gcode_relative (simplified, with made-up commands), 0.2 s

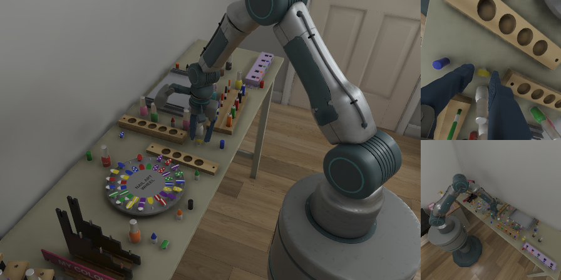R 579 -91 836, 8 4 -100, 88 47 9, 34. Base. Camera -62 692 1672, 45 -62 -64, -78 -62 5

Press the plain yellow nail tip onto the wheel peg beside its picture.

G91 G1 X1.1 Y0.0 Z-10.8
